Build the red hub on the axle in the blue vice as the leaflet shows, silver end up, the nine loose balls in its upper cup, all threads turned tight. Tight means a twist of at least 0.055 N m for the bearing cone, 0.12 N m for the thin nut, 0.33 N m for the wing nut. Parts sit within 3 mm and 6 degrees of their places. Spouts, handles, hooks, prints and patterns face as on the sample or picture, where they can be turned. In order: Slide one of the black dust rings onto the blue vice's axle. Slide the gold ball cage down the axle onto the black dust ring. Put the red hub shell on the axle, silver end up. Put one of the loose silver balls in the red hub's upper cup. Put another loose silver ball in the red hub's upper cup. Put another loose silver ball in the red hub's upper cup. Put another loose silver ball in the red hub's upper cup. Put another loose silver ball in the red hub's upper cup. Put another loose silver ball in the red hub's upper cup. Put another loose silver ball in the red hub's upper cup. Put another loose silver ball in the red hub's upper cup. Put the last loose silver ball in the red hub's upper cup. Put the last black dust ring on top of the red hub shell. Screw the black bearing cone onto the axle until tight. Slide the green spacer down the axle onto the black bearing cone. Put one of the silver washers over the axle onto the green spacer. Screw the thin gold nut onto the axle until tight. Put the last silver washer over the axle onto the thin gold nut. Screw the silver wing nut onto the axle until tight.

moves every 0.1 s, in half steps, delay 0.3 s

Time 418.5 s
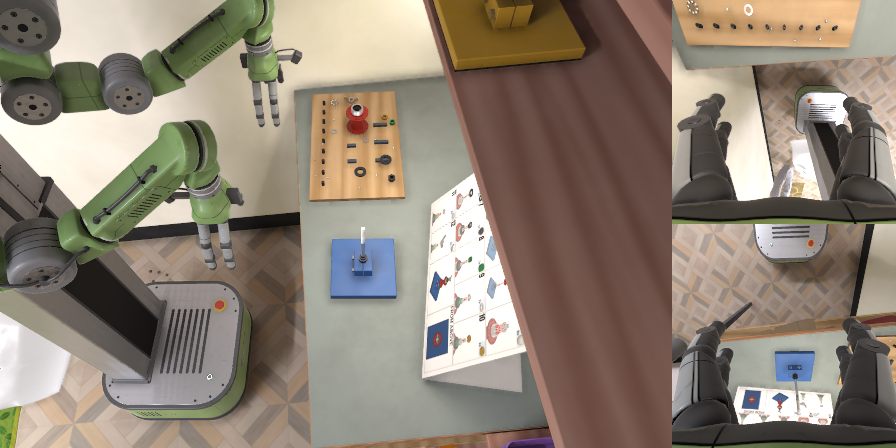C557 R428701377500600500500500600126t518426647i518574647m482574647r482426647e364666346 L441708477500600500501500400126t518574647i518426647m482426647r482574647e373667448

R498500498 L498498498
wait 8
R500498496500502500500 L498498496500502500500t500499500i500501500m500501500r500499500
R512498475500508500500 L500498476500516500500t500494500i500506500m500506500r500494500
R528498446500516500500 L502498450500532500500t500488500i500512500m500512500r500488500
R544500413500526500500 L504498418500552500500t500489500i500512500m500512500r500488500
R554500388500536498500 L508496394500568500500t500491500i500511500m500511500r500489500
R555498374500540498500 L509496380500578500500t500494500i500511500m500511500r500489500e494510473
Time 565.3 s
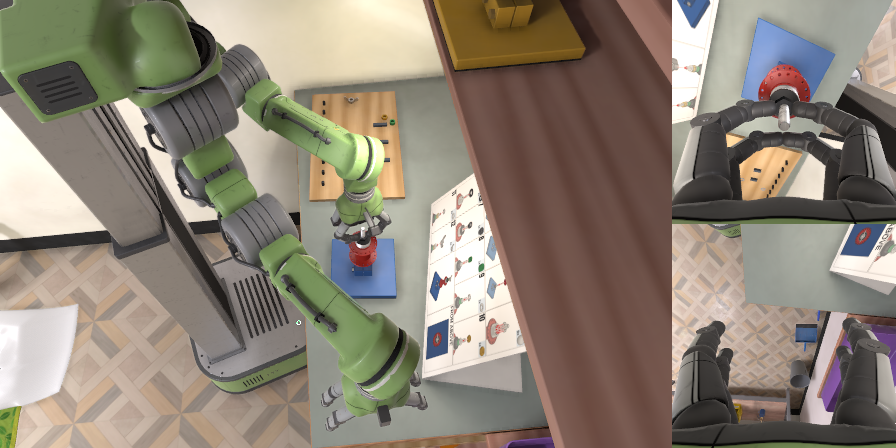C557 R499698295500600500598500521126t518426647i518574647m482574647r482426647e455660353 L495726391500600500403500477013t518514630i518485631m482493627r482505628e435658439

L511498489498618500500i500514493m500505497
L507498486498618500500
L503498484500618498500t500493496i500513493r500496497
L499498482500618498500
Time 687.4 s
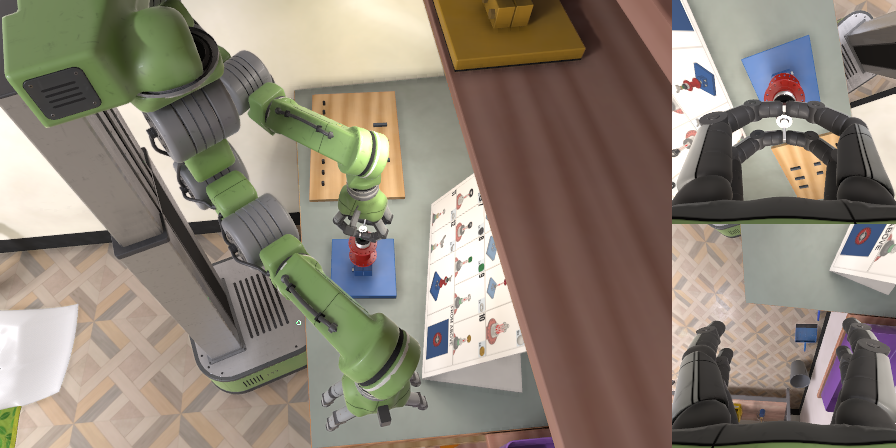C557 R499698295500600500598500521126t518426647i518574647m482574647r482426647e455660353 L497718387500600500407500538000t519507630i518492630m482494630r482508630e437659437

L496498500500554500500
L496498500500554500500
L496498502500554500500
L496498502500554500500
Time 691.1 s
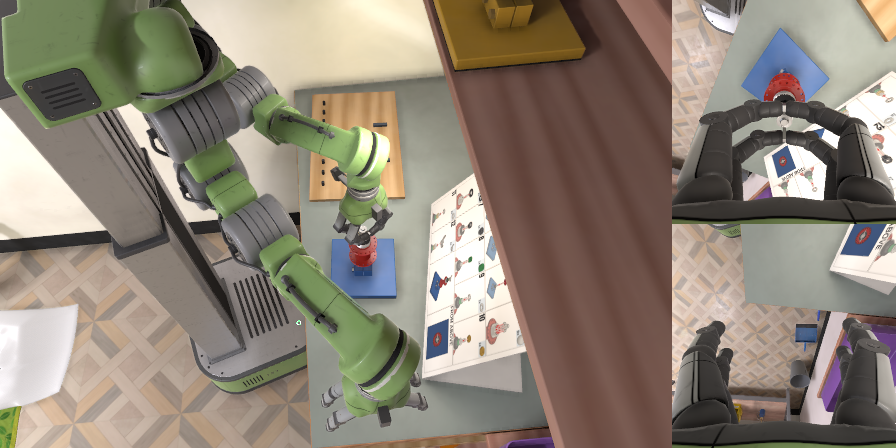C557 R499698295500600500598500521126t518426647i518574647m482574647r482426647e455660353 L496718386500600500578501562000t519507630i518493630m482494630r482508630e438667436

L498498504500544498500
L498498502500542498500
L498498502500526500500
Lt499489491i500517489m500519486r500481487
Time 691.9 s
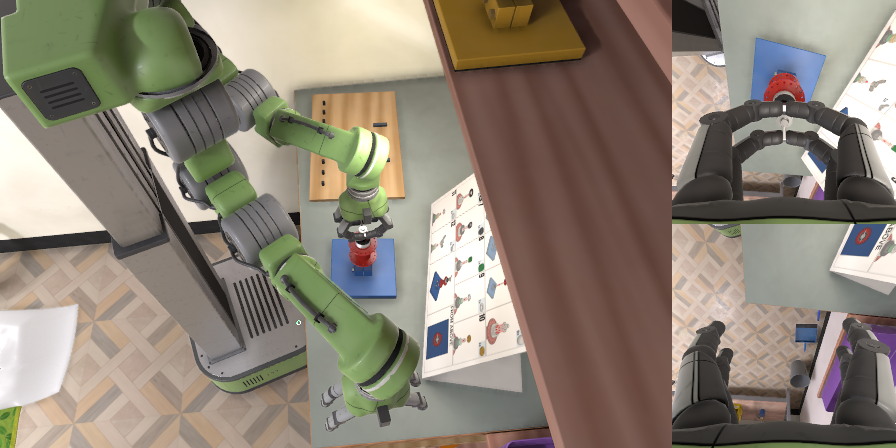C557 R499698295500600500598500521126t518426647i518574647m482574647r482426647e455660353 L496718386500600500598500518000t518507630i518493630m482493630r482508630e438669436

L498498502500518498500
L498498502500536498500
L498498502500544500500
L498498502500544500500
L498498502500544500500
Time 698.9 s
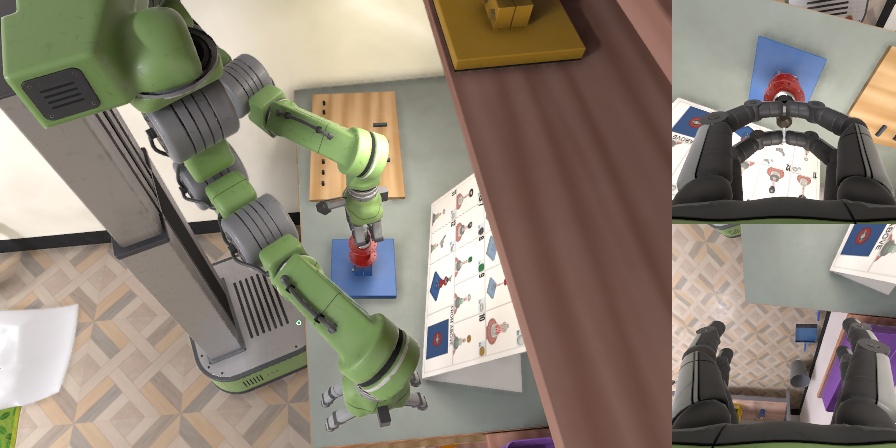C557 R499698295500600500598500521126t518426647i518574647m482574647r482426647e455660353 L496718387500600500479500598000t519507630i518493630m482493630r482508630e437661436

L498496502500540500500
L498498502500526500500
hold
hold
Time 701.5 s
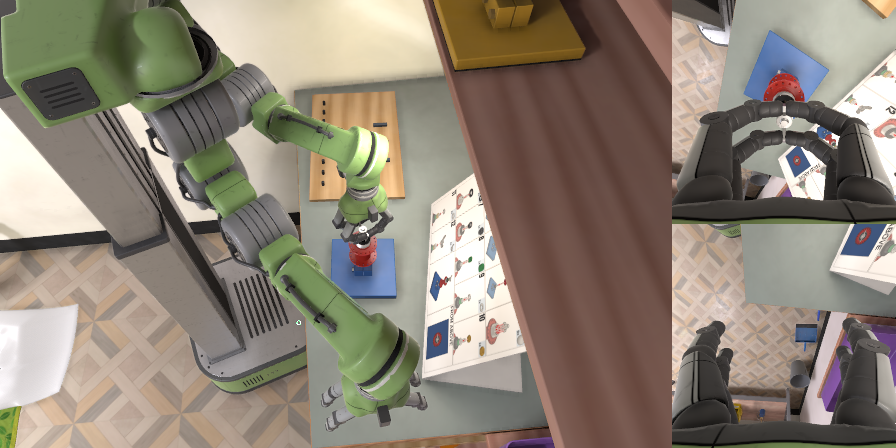C557 R499698295500600500598500521126t518426647i518574647m482574647r482426647e455660353 L496718387500600500590500543000t519507630i518493630m482493630r482508630e438666436

L498496500500536498500
L498498500500542500500
L498496500500544500500
L498496502500544500500
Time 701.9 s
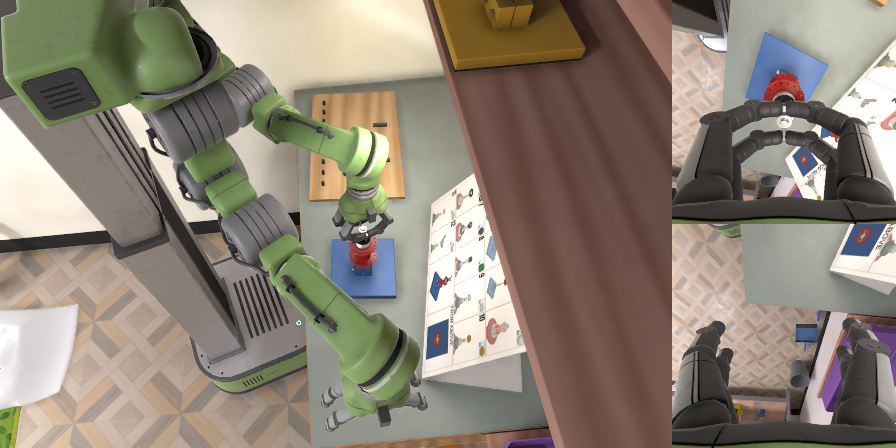C557 R499698295500600500598500521126t518426647i518574647m482574647r482426647e455660353 L496718387500600500594500535000t519507630i518493630m482493630r482508630e437667436

L498496500500540500500r500481486
L498496500500526500500
hold
hold
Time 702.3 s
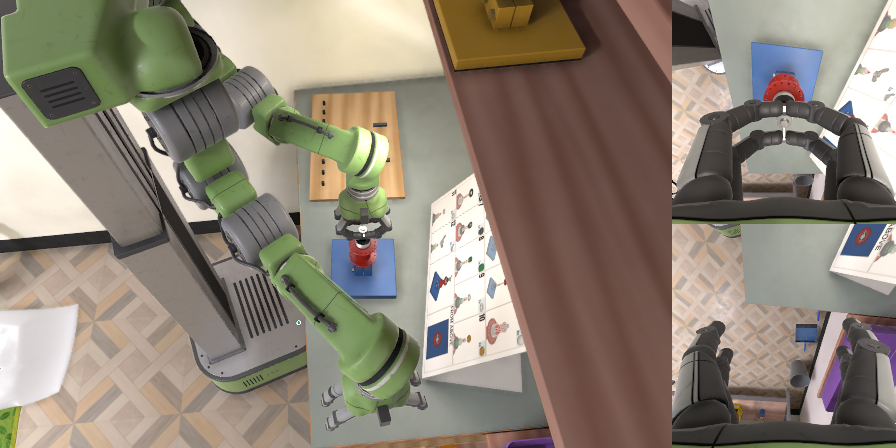C557 R499698295500600500598500521126t518426647i518574647m482574647r482426647e455660353 L496718387500600500600500503000t519507630i518493630m482493630r482508630e438668436

hold
L498496500500518498500
L498496500500536498500
L498496500500544500500
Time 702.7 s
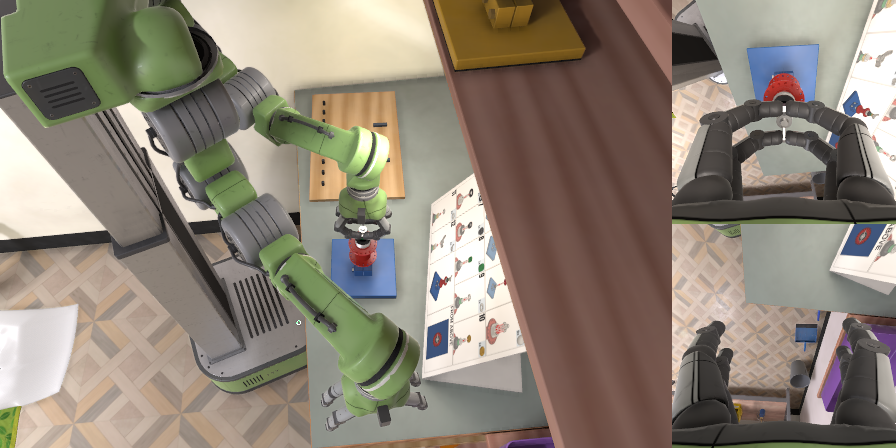C557 R499698295500600500598500521126t518426647i518574647m482574647r482426647e455660353 L496718387500600500600500492000t519507630i518492630m482493630r482508630e438668436

L498496500500544500500
L498496500500544500500
L496496500500542500500
L496496500500528498500
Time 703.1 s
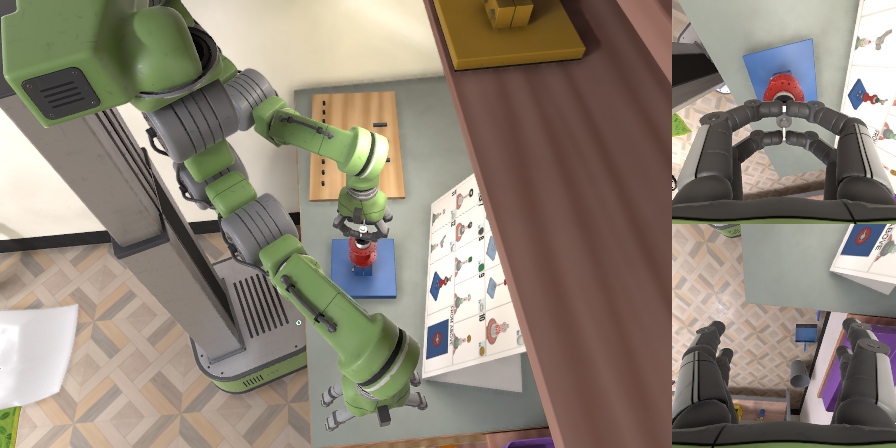C557 R499698295500600500598500521126t518426647i518574647m482574647r482426647e455660353 L496718387500600500597500476000t519507630i518492630m482493630r482508630e438669436

hold
Le506514494
hold
hold
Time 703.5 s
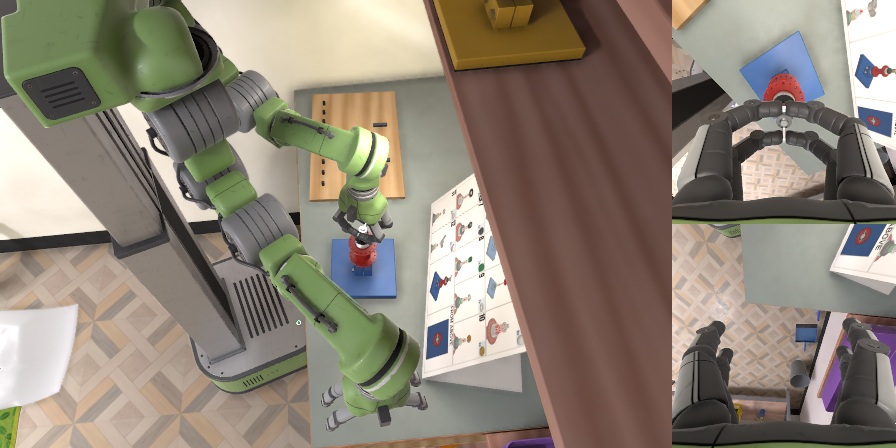C557 R499698295500600500598500521126t518426647i518574647m482574647r482426647e455660353 L496718387500600500585500447000t519507630i518492630m482493630r482508630e438670436

L498496500500520500500
L498496500500540500500
L496496500500548500500
L496496500500550500500
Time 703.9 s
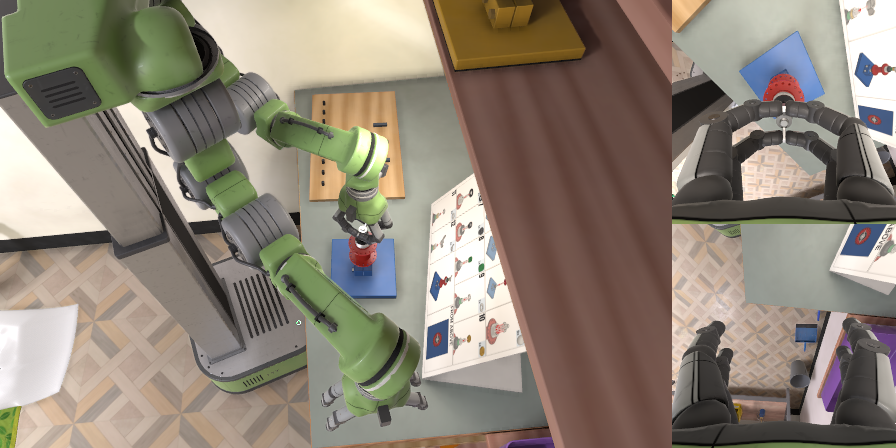C557 R499698295500600500598500521126t518426647i518574647m482574647r482426647e455660353 L496718387500600500585500447000t519507630i518492630m482493630r482508630e438671435

L496498500500550500500
L496498500500550500500t499491493i500519487
L496498500500550500500
L496498500498550500500
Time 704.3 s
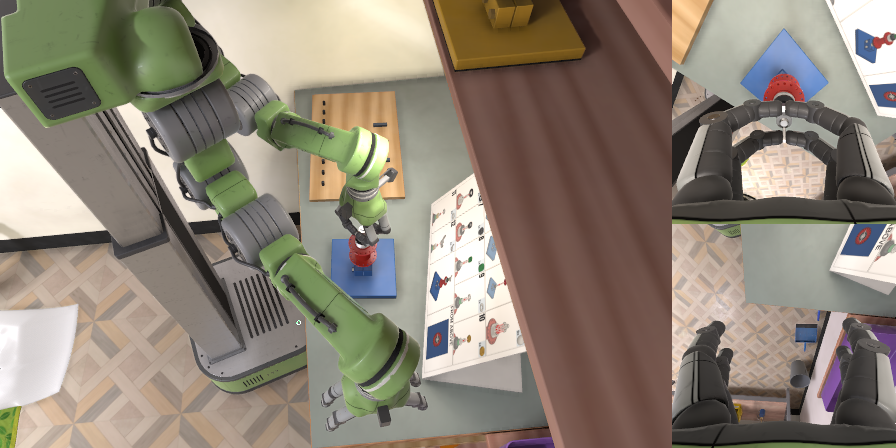C557 R499698295500600500598500521126t518426647i518574647m482574647r482426647e455660353 L496718387500600500564500423000t519506630i518492630m482493630r482508630e438672435

L496498500498548500500
L496498500500546500500
L496498500500532500500
hold
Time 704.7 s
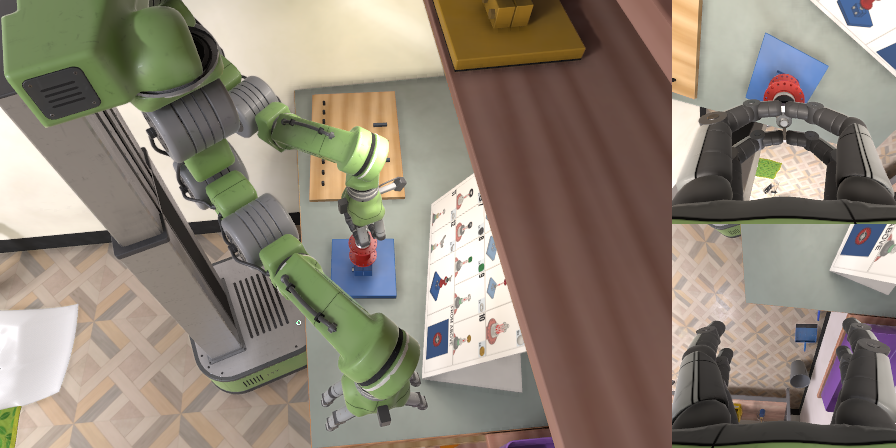C557 R499698295500600500598500521126t518426647i518574647m482574647r482426647e455660353 L496718387500600500534500406000t518506630i518491630m482494630r482509630e439673435

hold
L496496500t500493495i500515490m500513490r500484489
Lt500498498i500506497m500505497r500494497
Lt500501500i500500501m500499500r500500501
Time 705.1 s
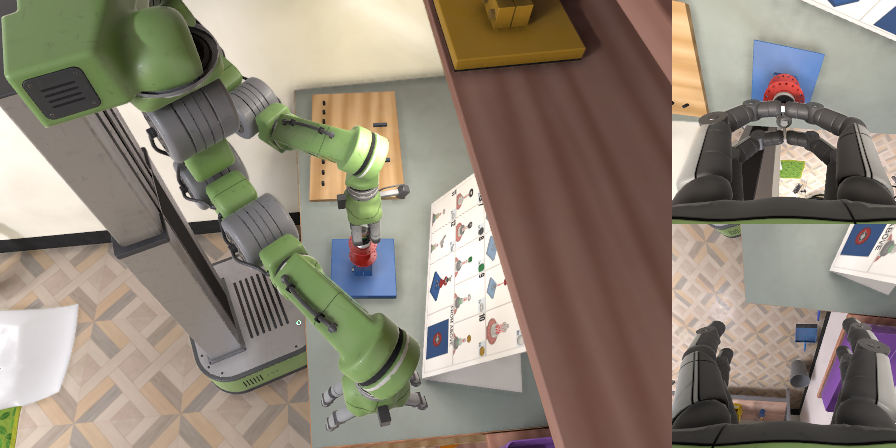C557 R499698295500600500598500521126t518426647i518574647m482574647r482426647e455660353 L496718387500600500514500401000t518506630i518491630m482494630r482509630e439674435

Lt500502500i500499500r500501500
Lt500503500i500499500m500498500r500502500
L496498502t500503500i500499499m500498500r500502499
Lt500506500i500495499m500493500r500505499
Lt500511501i500489499m500488500r500510500
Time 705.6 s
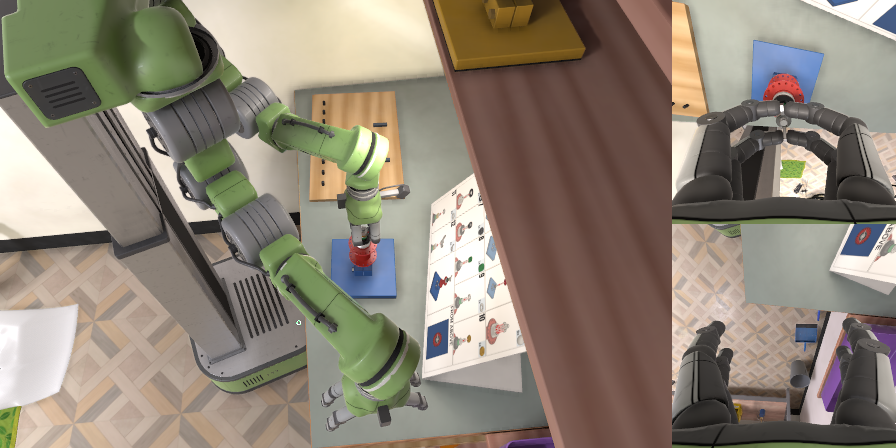C557 R499698295500600500598500521126t518426647i518574647m482574647r482426647e455660353 L496718387500600500513500401002t518507630i518489632m482493631r482510631e439674435

Lt500513502i500487499m500487500r500511500
Lt500509501i500492500m500490500
hold
hold
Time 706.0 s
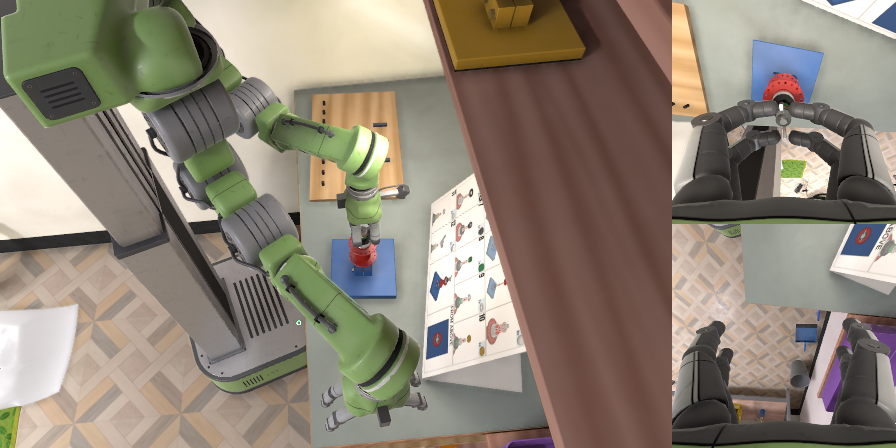C557 R499698295500600500598500521126t518426647i518574647m482574647r482426647e455660353 L496718386500600500513500401013t518514630i518485631m482487631r482515630e439674435

hold
L498484502
L498468502t500506500i500494500m500494500r500506500
L497454510t500511502i500489503m500488503r500511503e504484498
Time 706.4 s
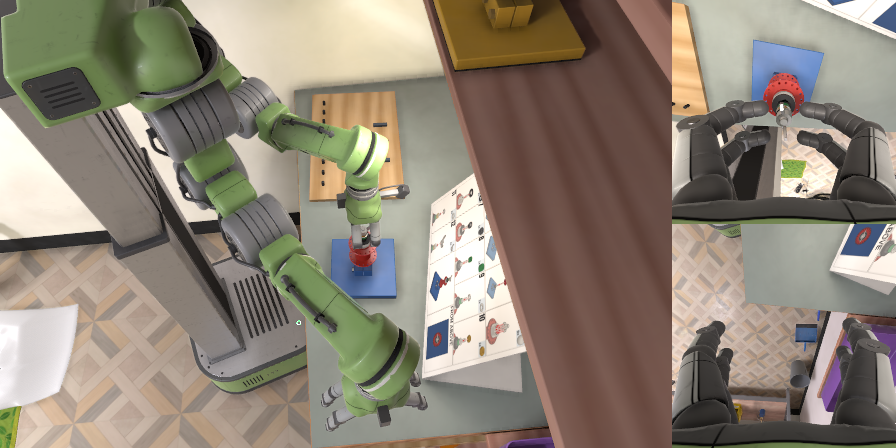C557 R499698295500600500598500521126t518426647i518574647m482574647r482426647e455660353 L496718387500600500513500401030t518523631i518477631m482477631r482523631e439674435

L497448520t500514508i500484511m500484511r500516511e504482502
L495454538t500514514i500488513m500488513r500512513
L494466556i500490511m500490511r500510511
L493478574
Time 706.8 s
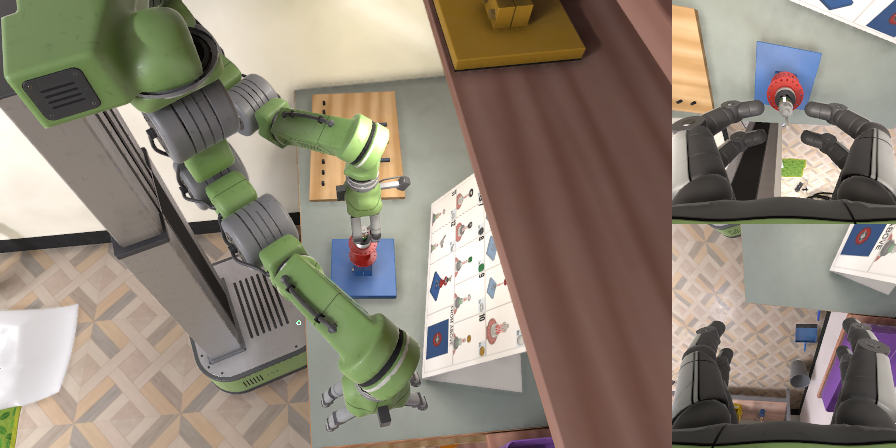C557 R499698295500600500598500521126t518426647i518574647m482574647r482426647e455660353 L496711388500600500513500401044t518530632i518470632m482470632r482530632e439672435

L494482580
L495488570
L496492550
L496496526t501501500
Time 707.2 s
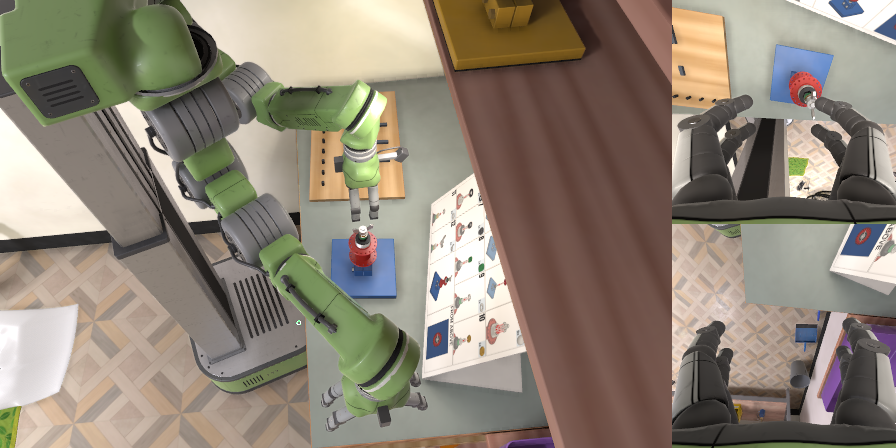C557 R499698295500600500598500521126t518426647i518574647m482574647r482426647e455660353 L496704400500600499513499401068t518541646i518457645m482457645r482543645e437669441

hold
L498498502
L498498502
hold
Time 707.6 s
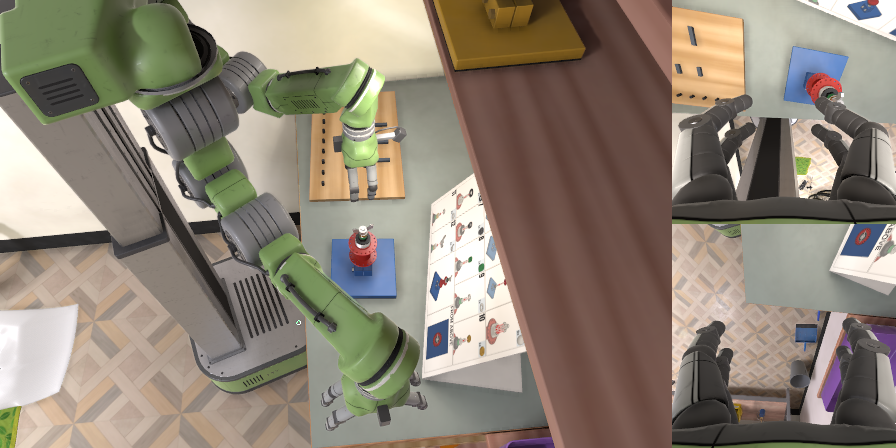C557 R499698295500600500598500521126t518426647i518574647m482574647r482426647e455660353 L495703409500600499513499401069t518542646i518457645m482457645r482543645e434668447

hold
hold
hold
hold
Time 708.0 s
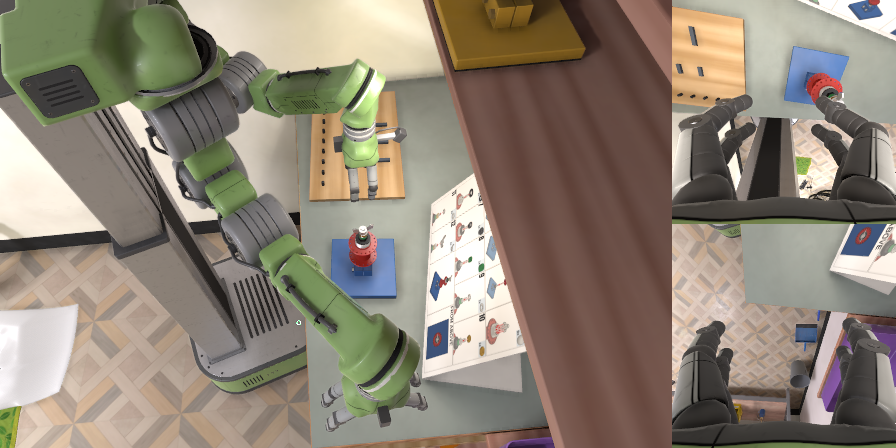C557 R499698295500600500598500521126t518426647i518574647m482574647r482426647e455660353 L495703409500600500513500401069t519542646i518457645m482457645r482543645e434668448

hold
hold
hold
hold
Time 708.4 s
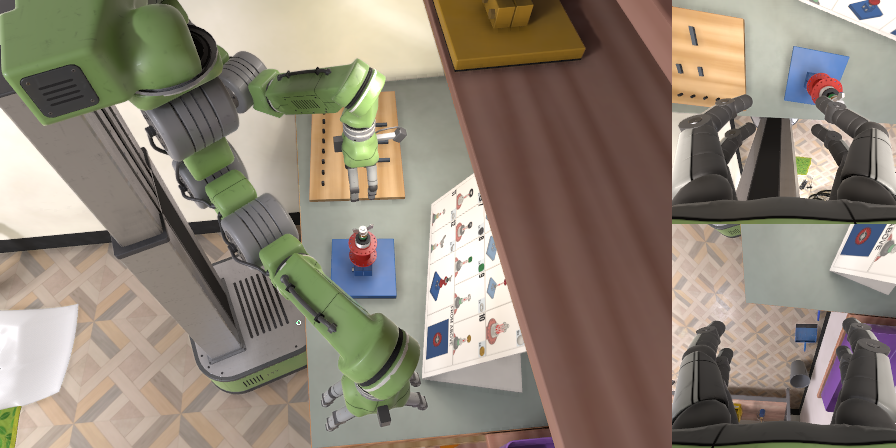C557 R499698295500600500598500521126t518426647i518574647m482574647r482426647e455660353 L495703409500600500513500401069t519542646i518457645m482457645r482543645e434668448

hold
hold
hold
hold
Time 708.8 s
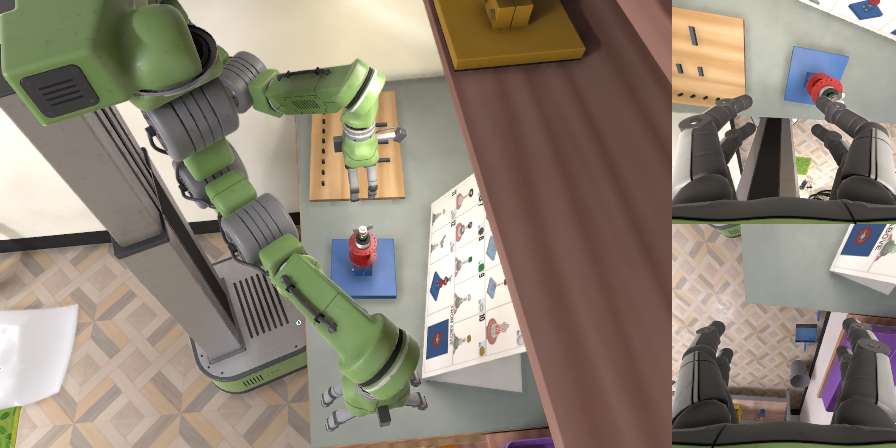C557 R499698295500600500598500521126t518426647i518574647m482574647r482426647e455660353 L495703409500600500513500401069t519542646i518457645m482457645r482543645e434668448

done
